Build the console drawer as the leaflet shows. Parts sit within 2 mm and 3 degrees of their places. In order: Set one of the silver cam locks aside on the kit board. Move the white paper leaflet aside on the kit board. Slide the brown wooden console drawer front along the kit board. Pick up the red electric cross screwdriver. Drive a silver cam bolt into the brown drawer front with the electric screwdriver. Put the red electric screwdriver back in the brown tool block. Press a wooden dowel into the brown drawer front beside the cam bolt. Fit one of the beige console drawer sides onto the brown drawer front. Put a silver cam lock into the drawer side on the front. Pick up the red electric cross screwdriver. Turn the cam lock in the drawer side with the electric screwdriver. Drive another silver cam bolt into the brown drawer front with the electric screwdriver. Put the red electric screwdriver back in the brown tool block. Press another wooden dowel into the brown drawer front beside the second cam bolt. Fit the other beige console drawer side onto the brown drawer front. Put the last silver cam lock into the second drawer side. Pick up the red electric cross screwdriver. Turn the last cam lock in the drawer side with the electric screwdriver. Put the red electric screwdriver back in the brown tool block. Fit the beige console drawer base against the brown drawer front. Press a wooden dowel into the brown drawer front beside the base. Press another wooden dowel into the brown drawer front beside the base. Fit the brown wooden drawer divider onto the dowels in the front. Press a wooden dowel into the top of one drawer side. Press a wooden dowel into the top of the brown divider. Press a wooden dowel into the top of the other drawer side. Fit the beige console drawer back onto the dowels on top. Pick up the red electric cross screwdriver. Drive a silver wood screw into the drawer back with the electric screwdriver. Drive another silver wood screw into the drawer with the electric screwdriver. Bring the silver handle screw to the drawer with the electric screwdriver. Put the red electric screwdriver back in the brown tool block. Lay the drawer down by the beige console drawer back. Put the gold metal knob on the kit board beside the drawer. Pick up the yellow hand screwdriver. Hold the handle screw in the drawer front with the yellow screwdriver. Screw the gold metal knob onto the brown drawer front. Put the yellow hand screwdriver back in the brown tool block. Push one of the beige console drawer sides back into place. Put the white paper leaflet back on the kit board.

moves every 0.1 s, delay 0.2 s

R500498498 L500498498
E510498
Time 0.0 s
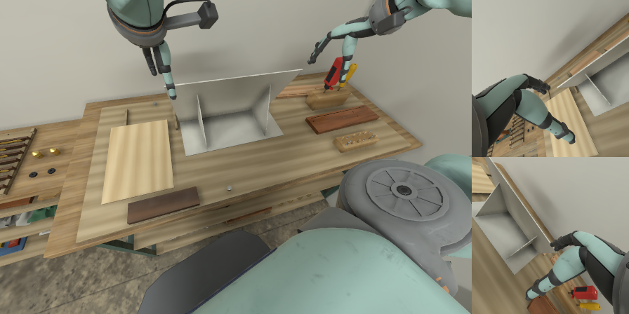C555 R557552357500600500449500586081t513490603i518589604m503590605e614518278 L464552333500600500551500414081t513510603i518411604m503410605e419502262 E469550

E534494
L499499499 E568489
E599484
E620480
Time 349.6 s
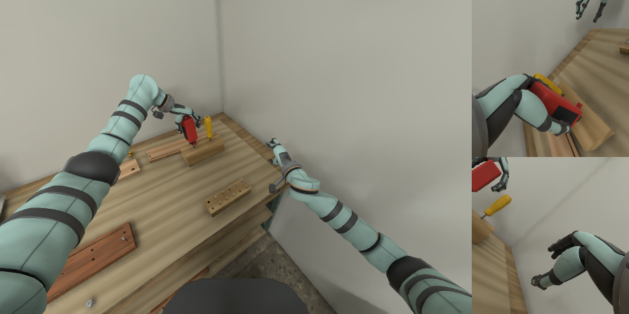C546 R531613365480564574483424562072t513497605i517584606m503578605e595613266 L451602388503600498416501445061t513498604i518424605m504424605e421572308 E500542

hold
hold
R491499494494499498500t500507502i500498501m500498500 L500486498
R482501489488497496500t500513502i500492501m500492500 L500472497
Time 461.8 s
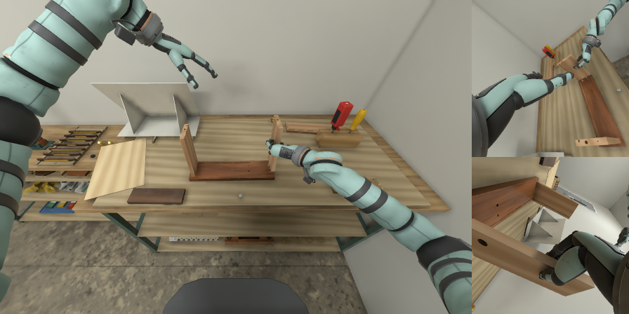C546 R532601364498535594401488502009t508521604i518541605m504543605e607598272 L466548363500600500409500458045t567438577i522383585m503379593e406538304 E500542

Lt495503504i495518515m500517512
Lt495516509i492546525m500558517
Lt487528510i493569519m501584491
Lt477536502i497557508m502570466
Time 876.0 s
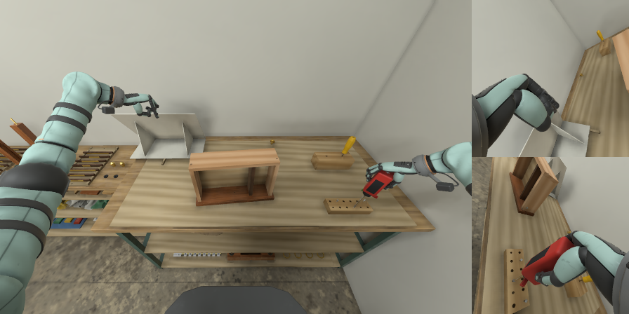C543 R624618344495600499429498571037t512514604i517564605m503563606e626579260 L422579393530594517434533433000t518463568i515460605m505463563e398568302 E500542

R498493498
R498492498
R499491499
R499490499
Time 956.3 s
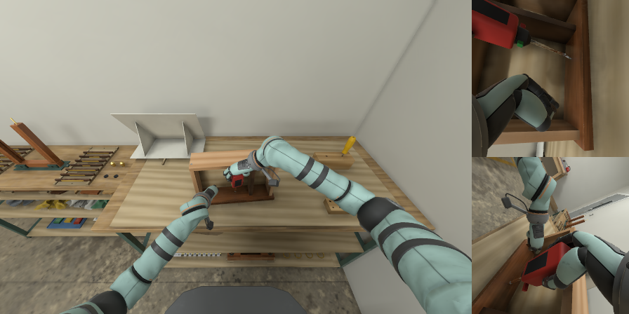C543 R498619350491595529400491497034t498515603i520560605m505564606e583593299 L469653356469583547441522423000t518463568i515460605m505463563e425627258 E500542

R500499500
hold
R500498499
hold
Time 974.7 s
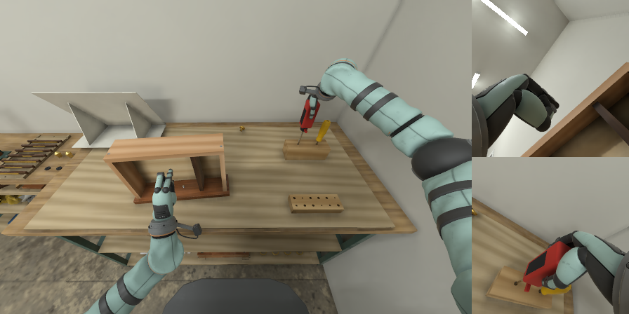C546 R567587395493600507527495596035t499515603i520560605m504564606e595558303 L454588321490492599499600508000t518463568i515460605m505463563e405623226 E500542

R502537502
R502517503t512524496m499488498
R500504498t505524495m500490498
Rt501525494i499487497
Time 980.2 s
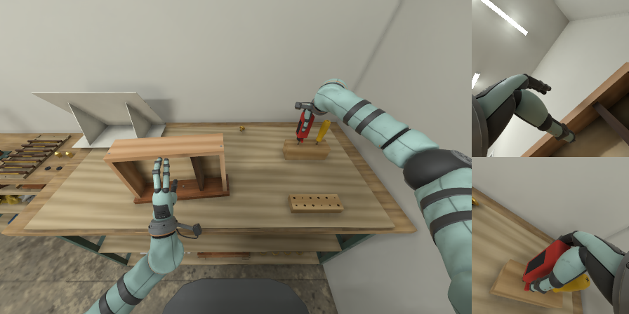C546 R567600395493600506527496596066t512500605i518578605m504579605e595564302 L454588321490492599499600508081t513510603i518414605m503411606e405623227 E500542

R500461499 L499498513t499484501i500510500m500511500
R500459498 L499499512t499487500i500510499m500512500
R500464498 L499499512t500488500i500510499m500513500
R499474499501500500500 L499498512t500487500i500512500m500512500
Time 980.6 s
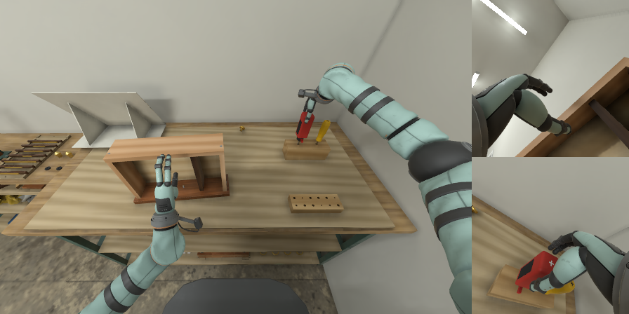C546 R567587395493600506527496596066t512500605i518578605m504579605e595560303 L454588326490492599499600508064t513497605i518422606m503419605e406624230 E500542

R499487499 L499498513501499500500t500492500i500512500m500512500
R500496499 L499499513t500495500i500506500m500507500
L499499512t500497500i500504500m500505500
L499499511m500501500
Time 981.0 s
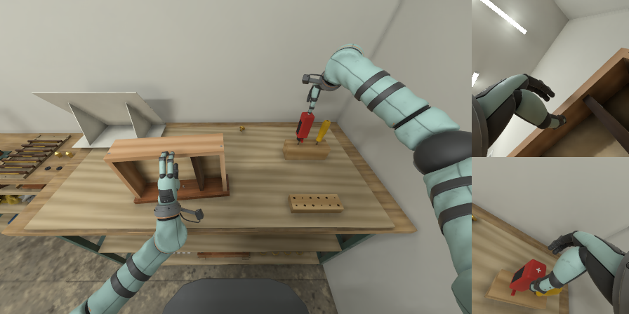C546 R567579395493600506527496596066t512500605i518578605m504579605e594555304 L453588332490491599499600509038t513485604i518436605m503433605e408625235 E500542

L499498510t501485497i500510498m500505499
L499498510t500497500i500502500m500502500
L498499511t501485496i500510498m500507499
L498499510t499507501i500496501m500500501
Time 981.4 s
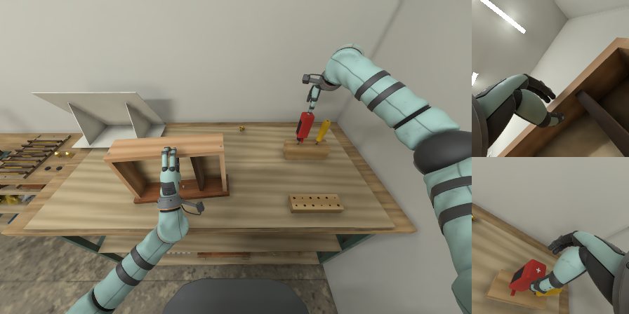C546 R567579395493600506527496596066t512500605i518578605m504579605e594555303 L453588337490491599499600509025t513477604i518442604m503438605e408625240 E500542

L499499505
Lt499511502
Lt500505501m500499500
hold
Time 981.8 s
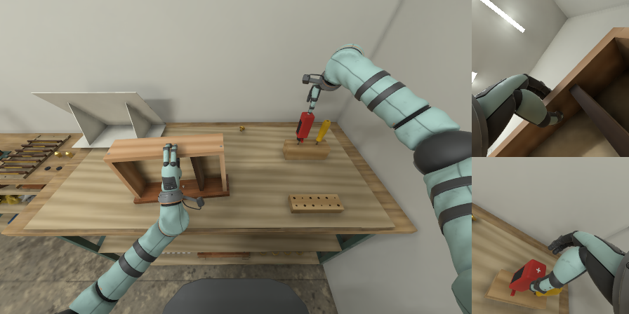C546 R567579395493600506527496596066t512500605i518578605m504579605e594555303 L452588341490491599499600509028t512480604i518440605m503439606e409625243 E500542

hold
hold
L501499500
hold
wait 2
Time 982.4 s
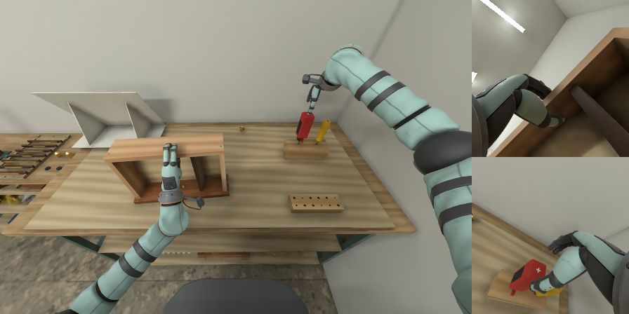C546 R567579395493600506527496596066t512500605i518578605m504579605e594555303 L453588341490491599499600509032t512483605i518439605m503439605e409625243 E500542

Lt500493500i500505500m500505500
hold
Lt500493500i500505500m500505500
Lt500494500i500505500m500506500
Lt500495500i500505500m500505500
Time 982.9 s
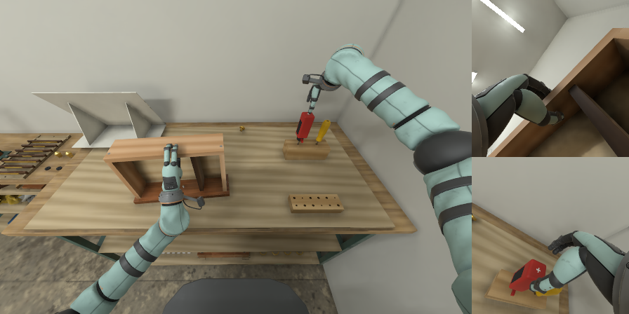C546 R567579395493600506527496596066t512500605i518578605m504579605e594555303 L453588341490491599499600509023t512478605i518443605m503443605e409625243 E500542

Lt500495500i500505500m500506500
Lt500495500i500505500m500506500
Lt500498500i500501500m500501500
Lt502484494i500509496m501505497
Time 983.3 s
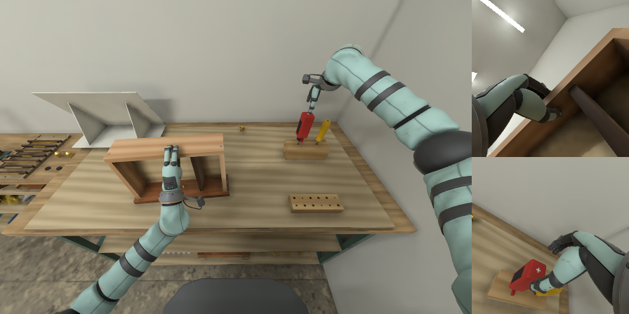C546 R567579395493600506527496596066t512500605i518578605m504579605e594555303 L453588341490491599499600509013t513473605i518448606m503448606e409625243 E500542

L500499499t504471486i499518492m501510495
Lt505463477i499524487m501514492
Lt505464479
Li499525488m500515493
Li499524488
R500498498 Lt505464479
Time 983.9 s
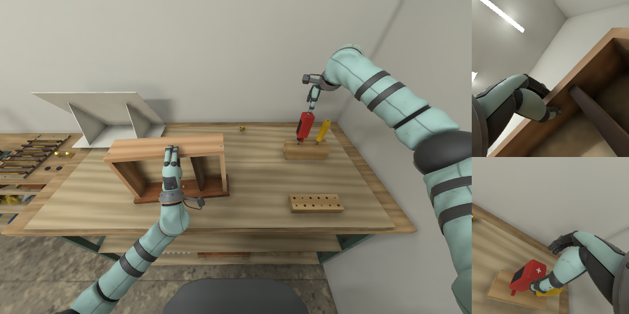C546 R567579395493600506527496596066t512500605i518578605m504579605e594555303 L453588341490491599499600509008t513470604i518450605m504449605e409625243 E500542

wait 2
R498492496504495497500t500504500i500494500m500495500 L498496511494500500500
R497486494508490494500e512496493 L497494523488500499500
R498483493509488493500t500504500i500494500m500495500 L497493529486500498500
R498483494509487492500t500504500i500496500m500495500 L496494532484500498500
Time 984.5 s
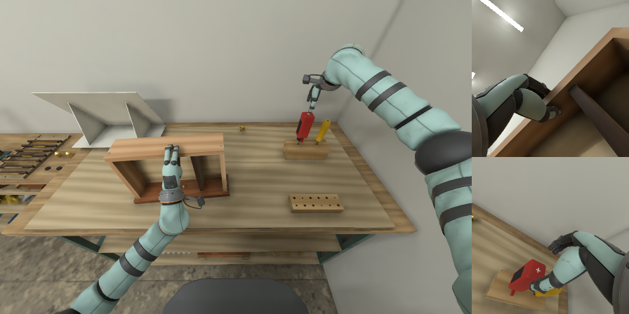C546 R567578394495600509524493597064t512501605i518577605m504578605e595555303 L453588343490494599499600506008t513470604i518450605m503449605e410625244 E500542

R497484495509487492500t500504500m500495500 L496496533483500499500
R497483494509487492500t500504500 L496498533484500499500e507496527
R497483493509487492500t500501500i500498500m500499500 L496500532484500498500e501492531
R497483493510487493500t501508500i500494500m500497500 L496502532483500498500e499488532
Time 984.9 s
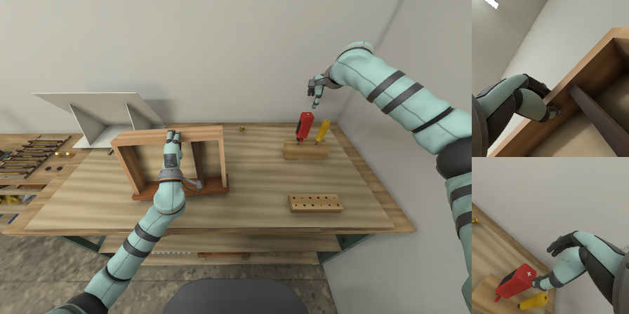C546 R566570392505597524501476597051t513506605i518570605m504571605e603553298 L451586359490520597502598480008t513470604i518449605m503449606e416624255 E500542

R497483493510487493500t500501500i500499500m500499500 L496504531483500498500e499486532
R498485493509487492500t500509499i500495499m500497499 L496506531484500498500e499484531
R498487492509487492500t500498500i500503500m500501500 L496508531484500499500
R498488492510487493500 L496509530483500499500
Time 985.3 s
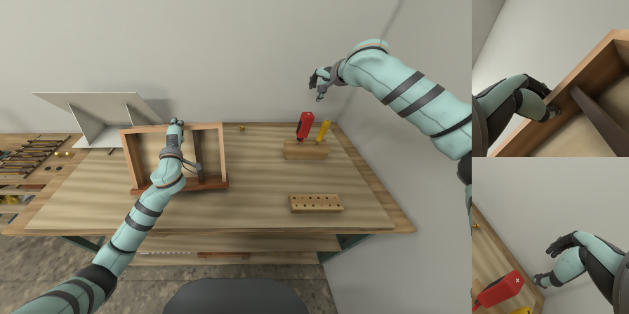C546 R566564390509592538481464591044t513511605i518566605m504569605e607553294 L450588371491541591504591459008t512469604i519449605m503448606e416620265 E500542

R498489493510487493500 L496511528483500498500
R498489493509487492500t500498500 L496513528484500498500
R498490492509487492500 L496514527484500498500t506466480i498525487m501516492
R498492492510487493500 L496515525484500499500
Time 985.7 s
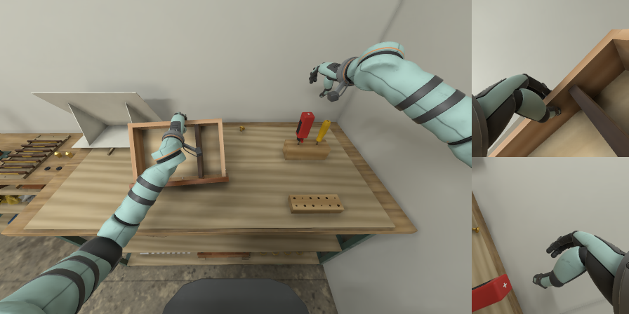C546 R565559388511584553459455579047t513510605i518569605m504569605e612553289 L449593385492562578506578438008t512469604i519449605m503448606e416613278 E500542

R498493493510487493500 L496517524484500499500
R498495492509487493500 L496518523484499498500
R498496492509487492500 L496520521484499498500
R499497492510487492500 L497521520484500499500
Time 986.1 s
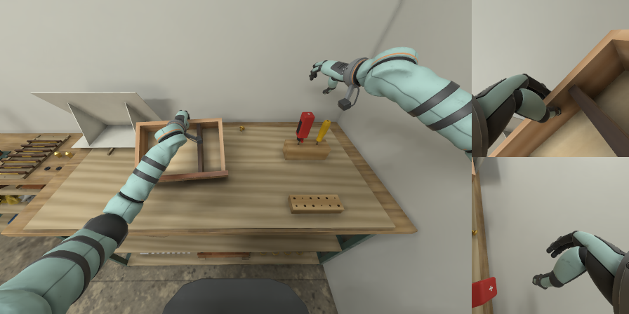C546 R564556386509574567439451562048t513509605i518569605m504569605e616554284 L447602397494579560507561421008t512469604i517449605m502449606e419604288 E500542

R498498493510486492500 L498520516485500499500
R498499493509487492500 L499517508487501499500
R498501492509487492500 L505512492490505499500e500492505
R499502491510487492500 L510509477493509500500
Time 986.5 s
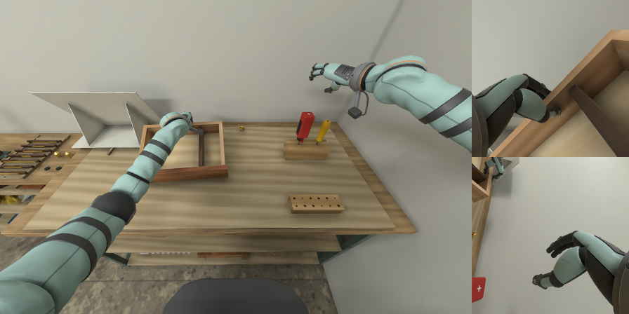C546 R564555383502563578423452541048t513509605i518569605m504569605e619553279 L447613406496592539509540409008t512469604i517449605m502448606e424595298 E500542

R498502491510487492500 L512506469495510500500i499526487m502517491
R498503492510487492500 L513504466496510500500
R498504493510487492500 L512504466496510500500
R498506493510487492500 L512504467497510500500
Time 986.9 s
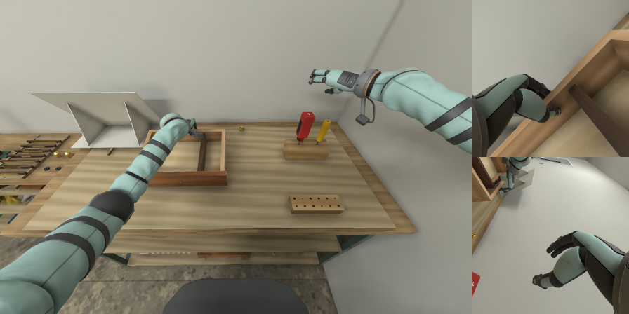C546 R563556381492550586411458516048t513509605i518569605m504569605e621558276 L452619397501596528496528404008t513469604i518448605m502448606e421598294 E500542

R498508494510487492500 L512503467497509500500
R498508494510486492500 L511502466497509501500
R498509493510487492500 L511502466497509501500
R498509493510487492500 L511502466497509500500
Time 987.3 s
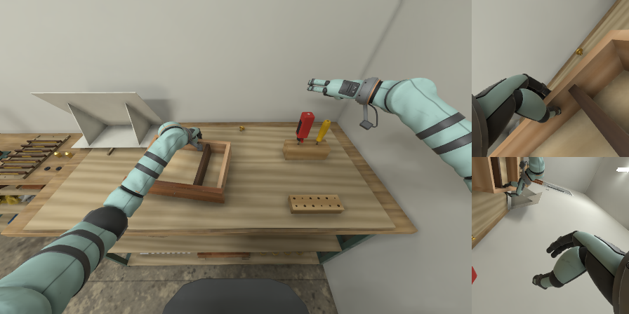C546 R562559379481540590406467495048t513509605i518569605m504569605e619568277 L457621386504597524483524404008t513469604i518448605m502448606e418603289 E500542

R498509493510487492500 L509501470498507500500
R498510493510487492500 L506501476498506501500
R498509494510487492500 L502500485
R498509495509488492500
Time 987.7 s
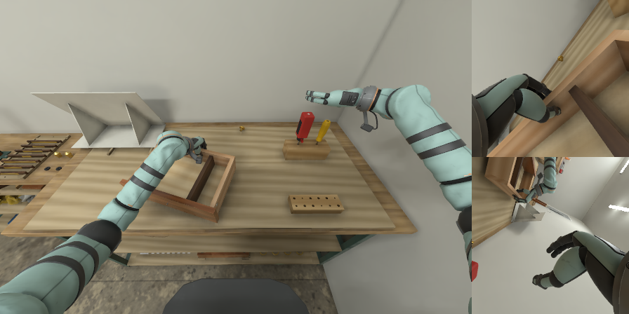C546 R562564377467530589406481471048t513509605i518569605m504569605e615577279 L463623373506598520471521407008t512469604i518449605m502448606e415608283 E500542

R498507495507490493500 Lt506467481m502518490
R498505496505493495500
R499501497503496497500
R499499497 L498496497
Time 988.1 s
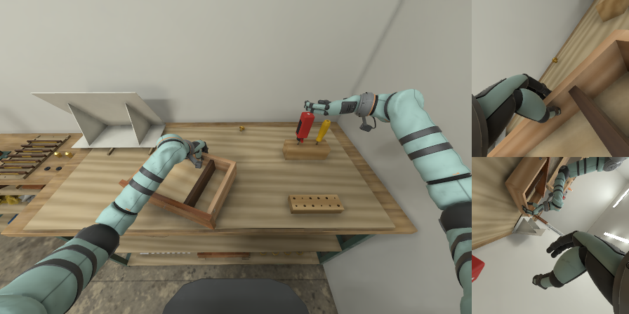C546 R561568375453522586412496453048t513509605i518569605m504569605e611580281 L464624370506598518467519407008t512469604i518449605m502448606e414609282 E500542

hold
hold
hold
hold
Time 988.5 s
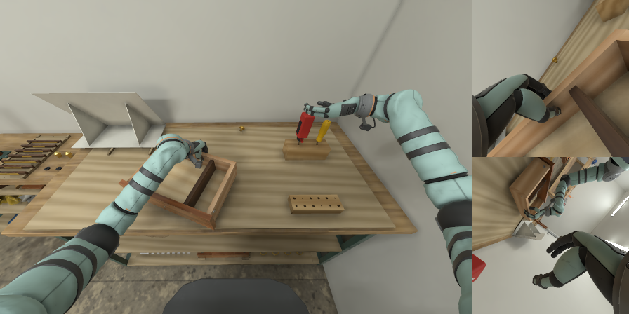C546 R561569375451521584414500450048t513509605i518569605m504569605e611580282 L464624369506598518467519407008t512469604i518449605m503448606e414609282 E500542

R498497497
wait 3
L497501496498500501500
L496505495496500501500
L497506496496499501500
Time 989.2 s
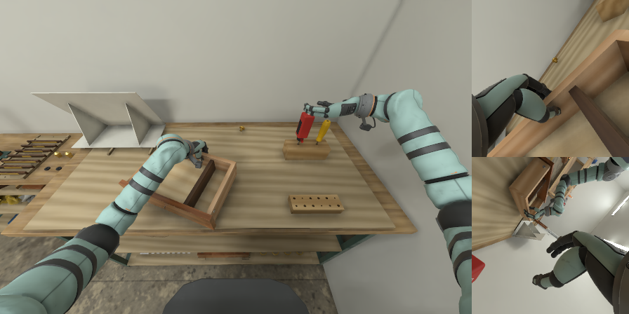C546 R561569375451521584413500450048t513509605i518569605m504569605e611580282 L464624369506598518467519407008t512469604i518449605m503448606e414609282 E500542

L498505497497499502500
L498503498497499502500
L498502499497499501500
hold
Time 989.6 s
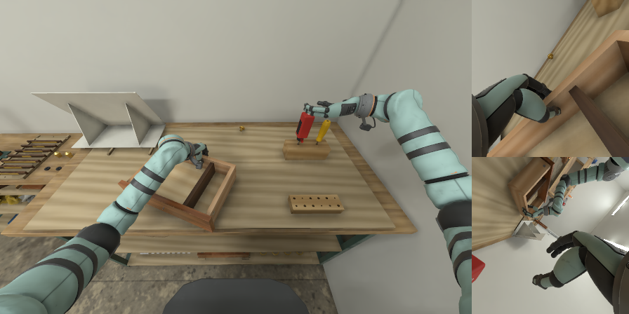C546 R561569375451521584413500450048t513509605i518569605m504569605e611580282 L464628369504599512467513407008t512469604i518449605m503448606e414608282 E500542

L497498498
hold
hold
L499498499500500500500
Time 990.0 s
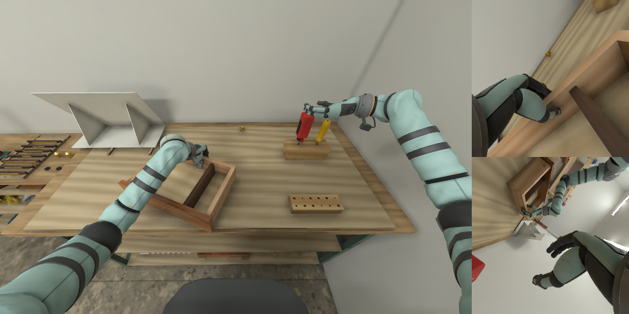C546 R561569375451521585413500450048t513509605i518569605m504569605e611580282 L464629369504599510467510406008t512469604i518449605m503448606e415608283 E500542

hold
hold
hold
L499498499500500500500
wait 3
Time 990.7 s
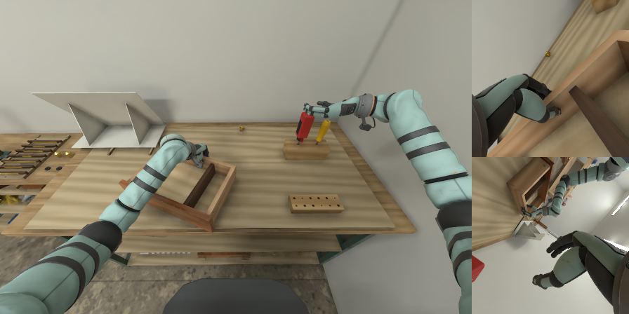C546 R561569375451521584413500450048t513509605i518569605m504569605e611580282 L464629369504600509466510406008t512470604i518449605m503449606e415608284 E500542

Lt507468482i498524487
Lt503483494i499512495m501509496
Lt499500500i500499500m500500501
Lt500501500m500499500
Lt500501500i500498500m500498500
Lt500501499i500498500m500498499
Lt500502499i500497499m500497499
Lt500510500i500492500m500492499
hold
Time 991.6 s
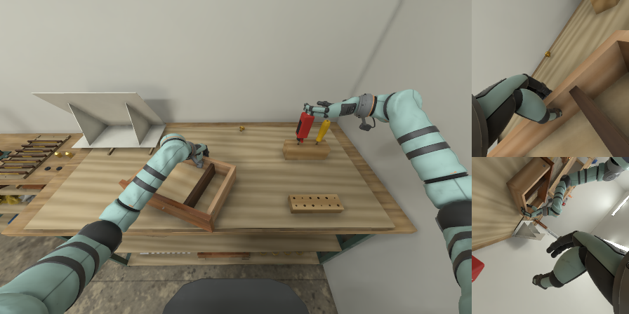C546 R561569375451521585413500450048t513509605i518569605m504569605e611580283 L464629369504600509466510406014t512473604i518447605m503446606e415608284 E500542

Lm500495500
Lt501503500i499498500m500499500
hold
hold
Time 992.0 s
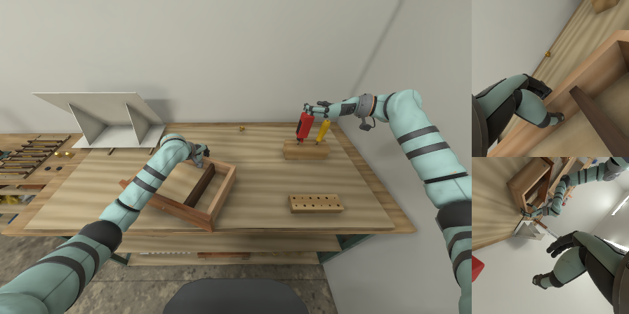C546 R561569375451521585413500450048t513509605i518569605m504569605e611580283 L464629369504600509466510406030t512481604i518439605m503439605e415608284 E500542

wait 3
L499498499500499500500
hold
hold
L499497498501500500500
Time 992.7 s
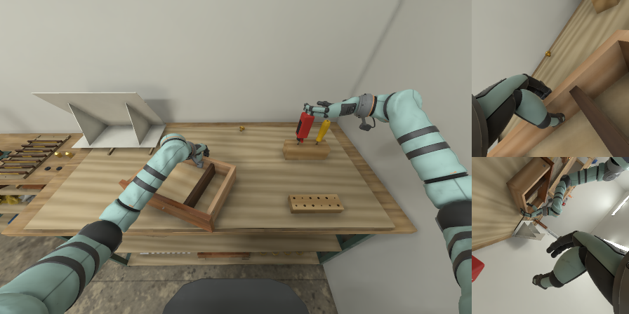C546 R561569375451521585413500450048t513509605i518569605m504569605e611580283 L464629369503600509467510406031t513482604i517439605m503439605e415608284 E500542

L498486498
L497474500t500503500i500498500m500497500
L496466507501499500500t500505500i500496500m500495500
L495464516502498500500m500496500
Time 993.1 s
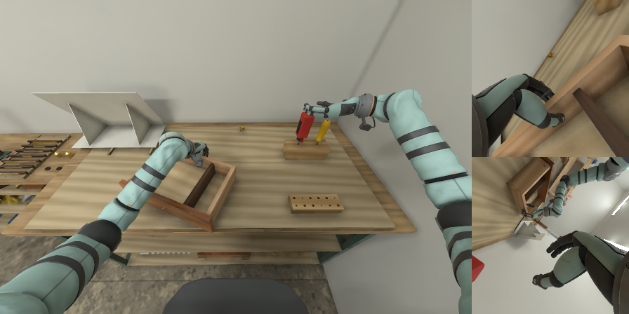C546 R561569375451521585413500450048t513509605i518569605m504569605e611580283 L463623369503599510467511406031t513482604i517438605m503438605e415606285 E500542

L493467528504497499500
L491473537505496499500
L490475540506496499500
L490475540506496499500
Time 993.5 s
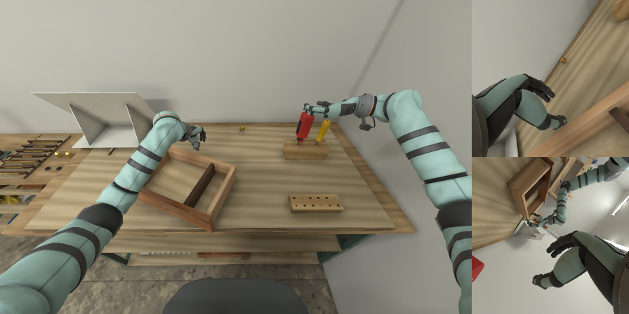C546 R561569375451521585413500450048t513509605i518569605m504569605e611580283 L461610381504599515471515405039t513487604i518435605m503435605e417598294 E500542

L489476540506496498500
L489476539506496498500
L490477537506496499500
L491479533506496499500
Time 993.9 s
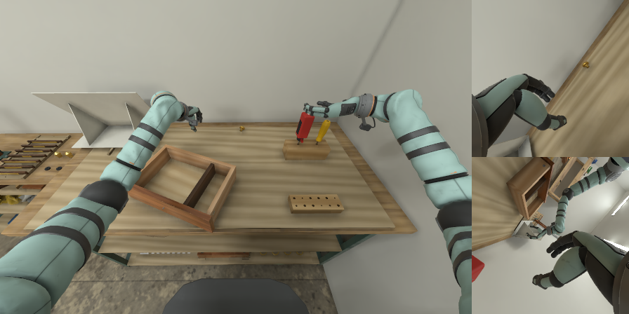C546 R561569375451521585413500450048t513509605i518569605m504569605e611580282 L456600400505597522477523405040t513487604i518435605m503434605e422585303 E500542

L493484525505496499500
L495489517
L497493508502499500500
hold
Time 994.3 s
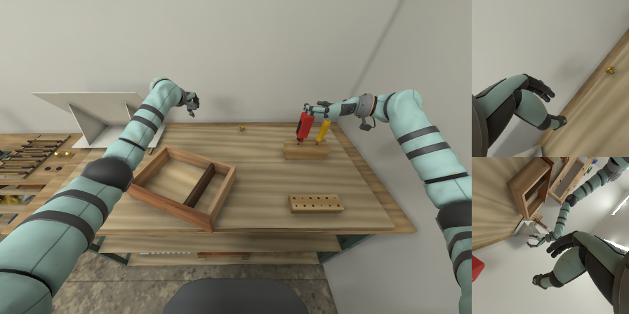C546 R561569375451521585413500450048t513509605i518569605m504569605e611580282 L453593412505596528482529406040t513487604i518435605m503434605e427574308 E500542

hold
hold
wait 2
Lt500503501i500496501m500498500
Lt500510501i501488501m501492501
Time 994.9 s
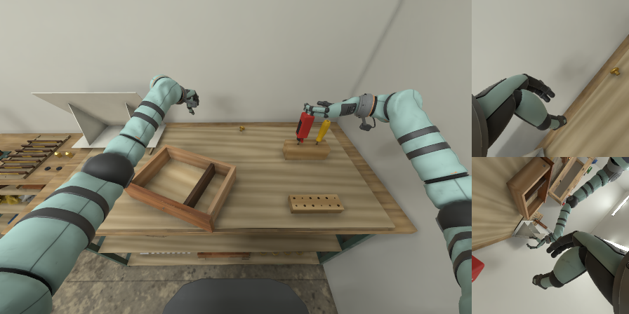C546 R561569375451521585413500450048t513509605i518569605m504569605e611580282 L453592413505596529482530406040t513487604i518435605m503434605e427574309 E500542

Lt500517500i502481500m501484501
Lt500520498i502482498m502480500
Lt500515498i502488498m501484499
hold
hold
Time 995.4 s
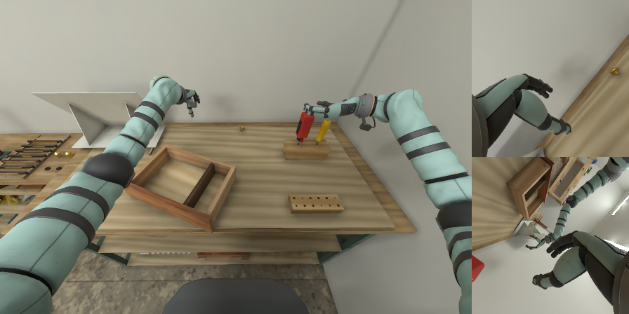C546 R561569375451521585413500450048t513509605i518569605m504569605e611580282 L453593413505596529482530406071t513502605i519417606m504420607e427574309 E500542

hold
hold
Le495492502
Le489486502
L499498498e488483502
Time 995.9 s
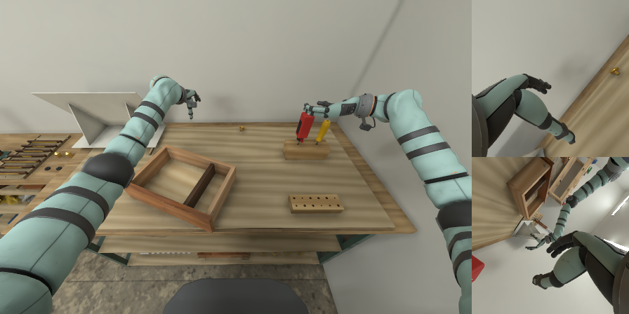C546 R561569375451521584413500450048t513509605i518569605m504569605e611580282 L453593413505596529482530406081t513510603i520411604m505411605e427574309 E500542

Le490482502
Le491481502
Le493480502
Le496481502
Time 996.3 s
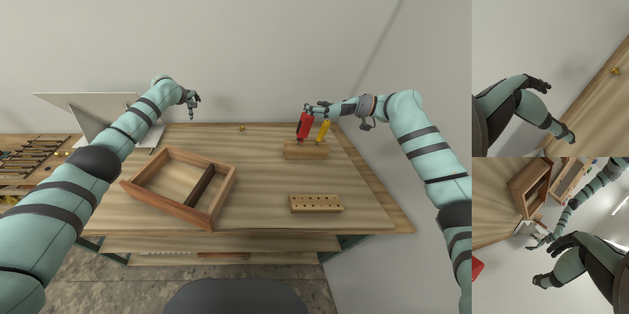C546 R561569375451521584413500450048t513509605i518569605m504569605e611580282 L454593413505595529483530406081t513510603i520411604m505411605e422568309 E500542

L499498498e498480502
Le500484502
hold
hold
